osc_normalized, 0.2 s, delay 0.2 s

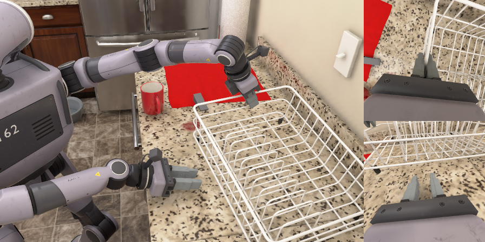R 594 186 40, 63 71 -30, 75 -67 -1, 30. L 617 452 156, 19 44 -88, 83 -55 -10, 9. Camera 931 -332 678, -48 65 -59, 81 58 0

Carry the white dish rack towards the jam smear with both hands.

[0.085, 0.035, -0.013, 0.059, 0.064, -0.048, 0.36, 0.000, 0.000, 0.000, 0.000, 0.000, 0.000, 0.99]
